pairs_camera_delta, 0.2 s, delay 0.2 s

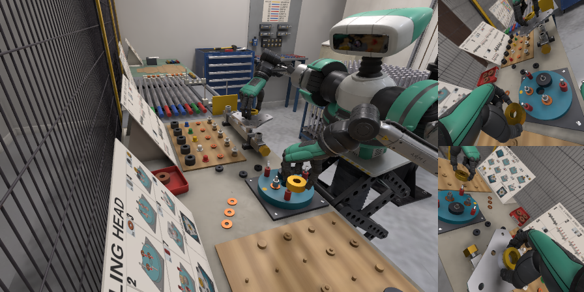R 129 -123 899, -1 88 48, -70 33 -63, 39, tips 15 19 124, 23 73 125, 7 74 125, -10 43 55, -22 42 51. L 200 88 599, -1 88 48, 79 30 -54, 28, tips 16 -16 124, 14 -74 125, 6 -44 63, -10 -42 56, -22 -41 51. Base. Camera 480, 1 -88 -48

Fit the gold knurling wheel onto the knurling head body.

R: position x=+1 y=-1 z=+0 grip=-15 thumb thumb_x=+3 thumb_y=+33 thumb_z=-10 index index_x=-1 index_y=-18 index_z=-5 middle middle_x=+0 middle_y=-16 middle_z=-5 ring ring_x=+0 ring_y=+0 ring_z=+0 little little_x=+0 little_y=+0 little_z=+0 | L: position x=-25 y=-23 z=+77 rotation rx=-0.1 ry=+2.4 rz=+1.8 grip=-15 thumb thumb_x=+0 thumb_y=-21 thumb_z=-4 index index_x=+3 index_y=+21 index_z=-5 middle middle_x=+0 middle_y=-1 middle_z=-1 ring ring_x=+0 ring_y=+0 ring_z=+0 little little_x=+0 little_y=-1 little_z=+0 | base forward=+0 left=+0 turn_left=+0.0
